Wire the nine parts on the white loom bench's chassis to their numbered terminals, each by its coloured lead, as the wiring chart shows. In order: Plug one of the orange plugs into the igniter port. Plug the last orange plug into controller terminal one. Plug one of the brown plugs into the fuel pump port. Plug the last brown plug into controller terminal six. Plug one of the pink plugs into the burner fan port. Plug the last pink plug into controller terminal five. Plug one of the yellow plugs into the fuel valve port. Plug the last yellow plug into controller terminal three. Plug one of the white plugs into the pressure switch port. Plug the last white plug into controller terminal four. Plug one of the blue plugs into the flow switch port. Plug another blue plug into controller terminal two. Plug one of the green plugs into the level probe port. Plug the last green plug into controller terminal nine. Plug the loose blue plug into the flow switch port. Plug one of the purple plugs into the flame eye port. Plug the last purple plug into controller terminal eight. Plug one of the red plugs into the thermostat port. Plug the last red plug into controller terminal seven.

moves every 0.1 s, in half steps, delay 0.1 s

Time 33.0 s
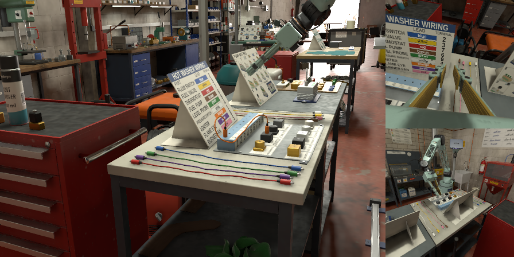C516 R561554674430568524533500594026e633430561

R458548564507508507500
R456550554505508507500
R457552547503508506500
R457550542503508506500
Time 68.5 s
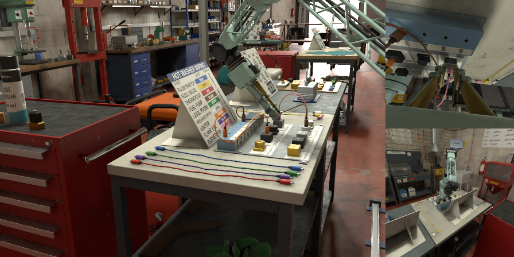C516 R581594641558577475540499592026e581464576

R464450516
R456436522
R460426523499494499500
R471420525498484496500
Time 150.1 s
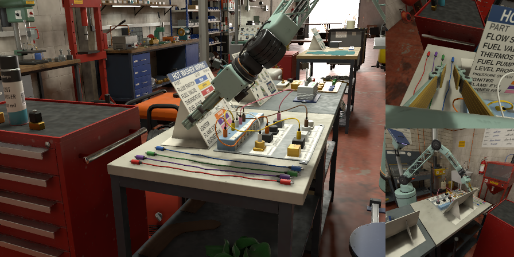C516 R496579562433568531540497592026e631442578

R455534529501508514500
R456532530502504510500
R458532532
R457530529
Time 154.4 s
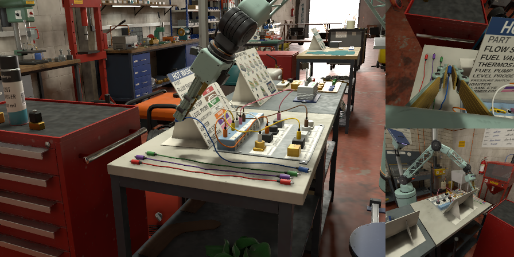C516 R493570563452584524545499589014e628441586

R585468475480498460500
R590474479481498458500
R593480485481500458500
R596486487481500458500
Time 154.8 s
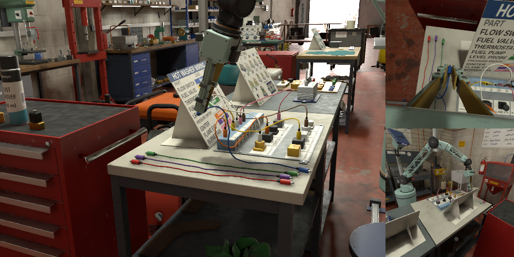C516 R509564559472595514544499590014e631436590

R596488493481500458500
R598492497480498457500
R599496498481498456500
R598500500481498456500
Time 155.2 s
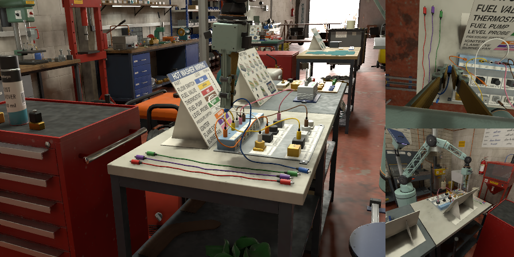C516 R531561557500600500542500591014e634432597

R596502501483500457500
R598506503481500458500
R598510503480498457500
R595516503480498457500
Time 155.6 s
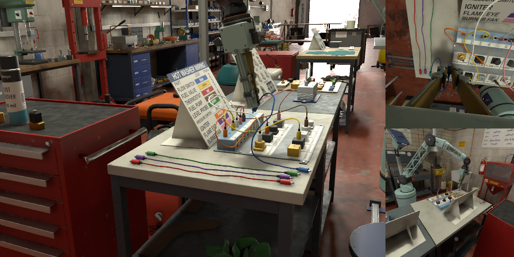C516 R552562557525596488542500591014e632432601

R591526502481498458500
R588538502484498461500
R574550502489498468500
R555558502492500476500
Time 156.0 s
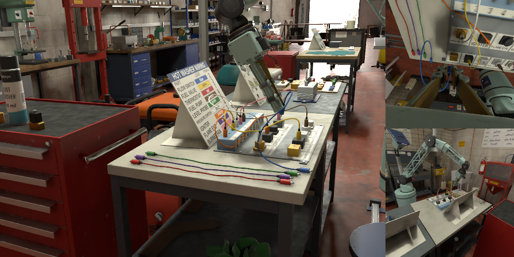C516 R571568557548585478541501591014e626436604

R533562503494500486500
R514562502
R504554501500500497500
R501544499
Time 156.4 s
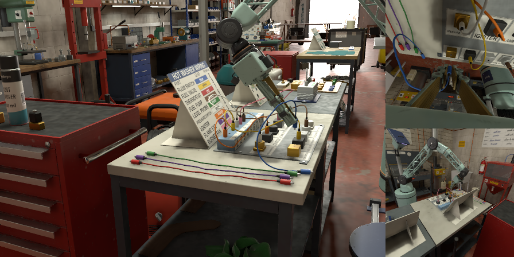C516 R577581558556579475541500591014e619443603

R500532500
R500518500500500503500
R500508500
hold
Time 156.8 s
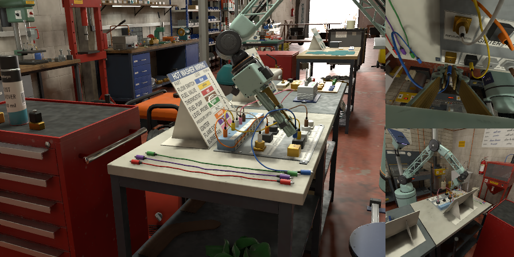C516 R577586557556579475541500591014e618445603

hold
hold
hold
hold
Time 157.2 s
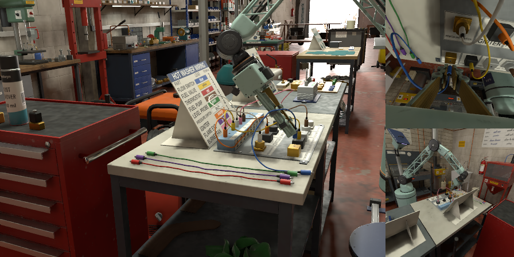C516 R577586557556579475541500591014e618444603

R500510500496500502500
R500518500493500502500
R500522500
R499518501
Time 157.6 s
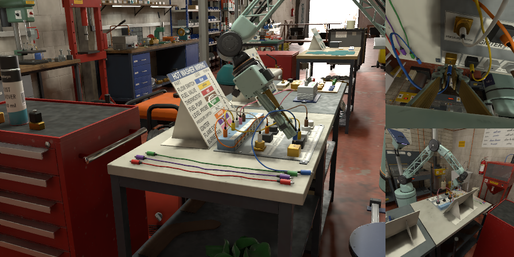C516 R577589557555579473540503591014e617446603

R500516500499500501500
R500514500
R500514500
R500516500
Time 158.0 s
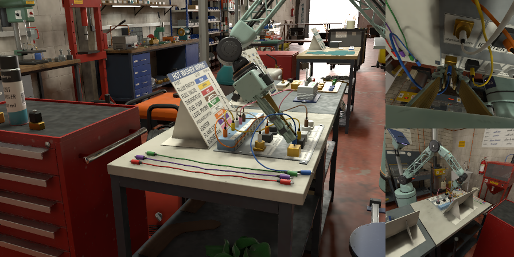C516 R577592558555579472541504591014e615447604

R500520500
R501522499
R501520499
hold
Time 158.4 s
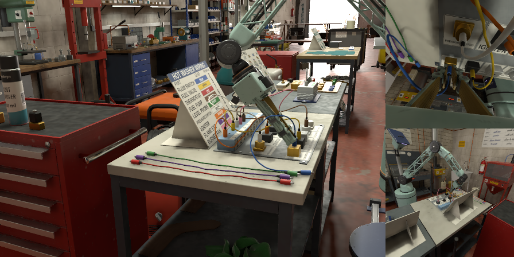C516 R577594558556578472541504591014e614448604

hold
R500506500
R500500500
R500498500
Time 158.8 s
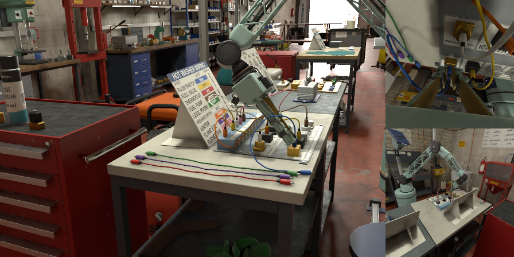C516 R577594558555578472541504591014e614448603

hold
hold
R500500500500500500512
hold
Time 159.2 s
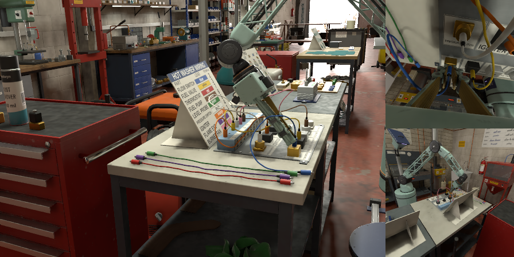C516 R577594558555579472541504591014e615447603

hold
R497498503
R488482508
R475462512
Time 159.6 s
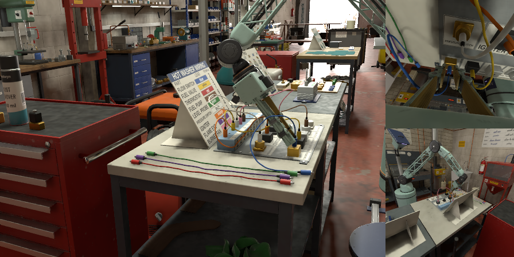C516 R576592558555579472541504591026e615447604

R463444517
R454436518
R451430512500498497500
R452426502500496494500
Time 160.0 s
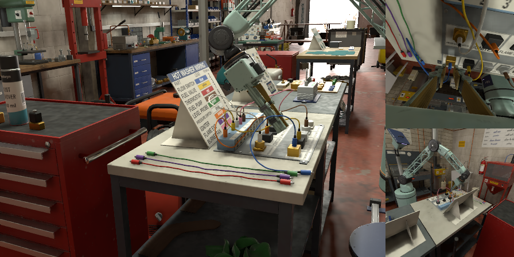C516 R567579561555579472540504591026e616446607

R455428484498494490500
R462434462498492487500
R475450436497490486500
R489466414498490485500
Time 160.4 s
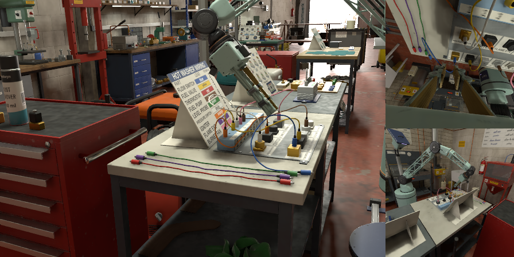C516 R559566556560576475536502593026e613449605

R503484399496490483500
R512502392495490485500
R520520399495492485500
R524538408495492485500
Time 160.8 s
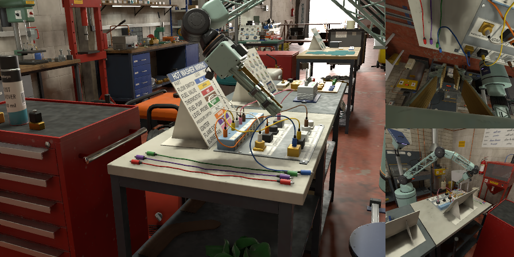C516 R560563536568570479529500596026e607461592

R525554428495494485500
R527564444495494487500
R525566463495496490500
R522568476
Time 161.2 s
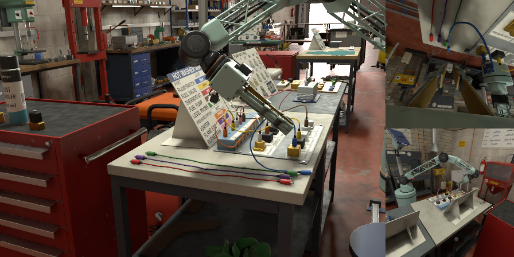C516 R565575522575564483523499597026e602474580

R519562488497502497500
R518556492
R515550495
R513542498
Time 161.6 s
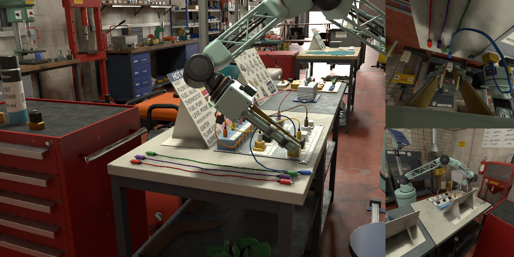C516 R569587519577561482523500597026e600480576

R510532498
R507522498
R503512497
R501506499
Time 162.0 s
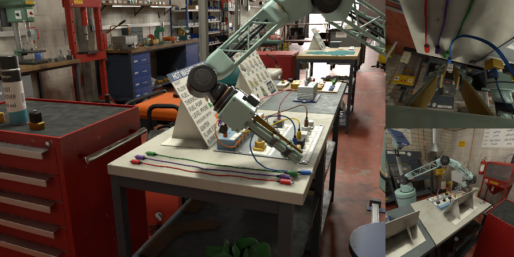C516 R571594519577561482523500597026e599482575

R500502500
hold
hold
R504510498500498500500
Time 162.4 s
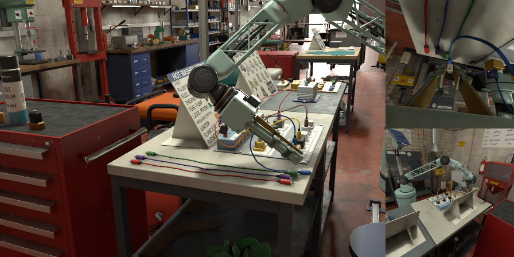C516 R571594519577562482523500597026e600482575

R511520497500496500500
R514530494500494500500
R515530495500494500500
R511530497
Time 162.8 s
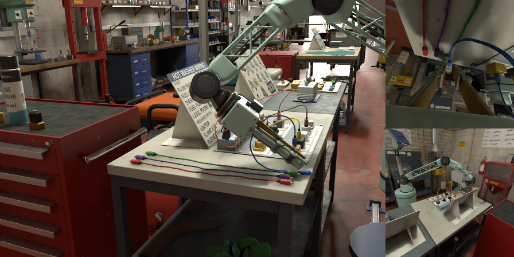C516 R574600518577561484520500598026e599485573

R510524498
R506514500
R503512500501500501474
R500510500
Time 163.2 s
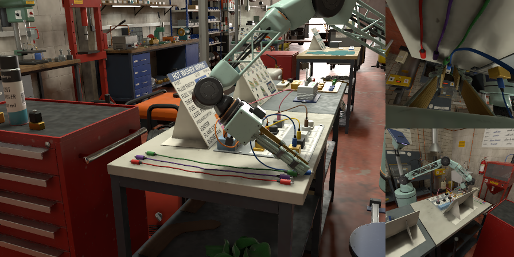C516 R575602517577561485519501598026e599485572

hold
hold
hold
hold
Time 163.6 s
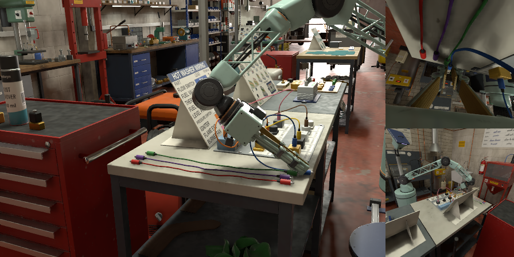C516 R575602517578561485519501598014e599486572

hold
hold
hold
hold
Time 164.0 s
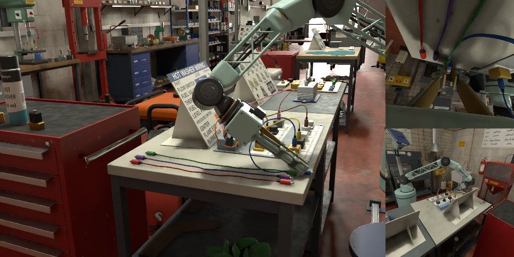C516 R575602517578561485519501598014e599486572

hold
hold
hold
R497484506
R495458509
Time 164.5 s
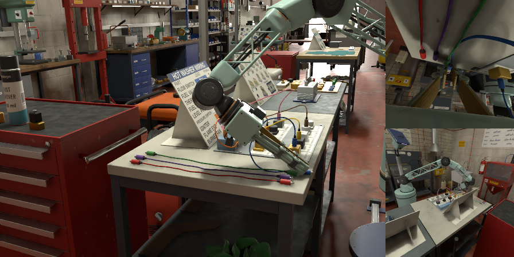C516 R575602517578561485519500598014e599486572

R495428512500500503500
R493416513502500507500
R491410516505500513500
R489410517506502517500
